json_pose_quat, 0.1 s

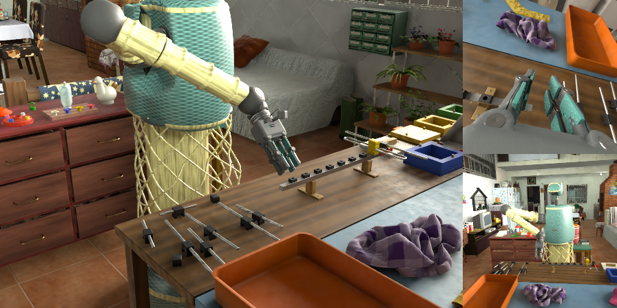R 772 -56 143, 76 7 -65, 9 -100 0, 29. Base. Camera 1850 -865 706, -80 47 -37, 50 87 0
{"arm": {"position": [0.772, -0.056, 0.143], "rotation": [0.019, -0.907, -0.040, -0.420], "gripper": 0.029}, "base": [0.000, 0.000, 0.000]}

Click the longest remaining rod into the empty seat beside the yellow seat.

{"arm": {"position": [0.782, -0.108, 0.140], "rotation": [0.017, -0.907, -0.038, -0.420]}}
